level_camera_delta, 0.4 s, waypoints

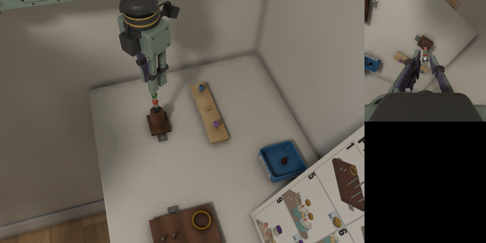R -83 524 497, 0 100 0, -74 0 67, 22. Camera 1495, -3 81 59, 100 4 0

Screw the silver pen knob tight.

R500500500500397500500
